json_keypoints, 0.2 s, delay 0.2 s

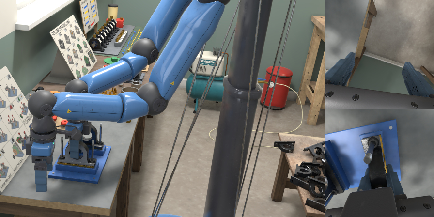R 465 162 74, 0 0 -100, 17 99 0, 27. L 531 398 130, 0 0 -100, 0 100 0, 94. Base. Camera 354 1441 832, -12 -90 -41, -99 9 9
{"right": {"points": [465.1, 162.3, 194.1, 460.8, 138.8, 74.2, 468.8, 185.5, 74.0]}, "left": {"points": [531.5, 398.1, 250.2, 531.4, 455.1, 130.2, 531.4, 341.1, 130.2]}, "base": [0.0, 0.0, 0.000]}

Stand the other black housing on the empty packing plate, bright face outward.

{"right": {"points": [464.8, 162.2, 196.1, 459.1, 131.9, 76.2, 469.5, 192.4, 76.1]}, "left": {"points": [531.1, 398.0, 250.4, 531.1, 455.0, 130.4, 531.1, 341.0, 130.4]}, "base": [-0.2, -0.1, 0.000]}
